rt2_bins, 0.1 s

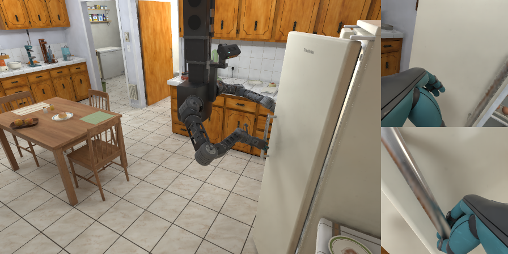R 498 -13 1022, 34 76 -55, 91 -41 0, 3, tips 15 37 123, 22 50 124, 3 59 125, -13 62 122. L 618 257 1093, 46 -61 -64, -80 -60 -1, 89, tips 15 5 125, 21 -99 125, 4 -99 125, -12 -99 122. Base. Camera 571 -1420 1824, -36 81 -45, 91 41 0

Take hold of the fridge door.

0 113 116 128 128 128 140 255 128 128 128 128 128 128 128 128 128 128 128 128 127 119 131 128 128 126 19 128 128 128 128 128 128 128 128 128 128 128 128 128 128 128
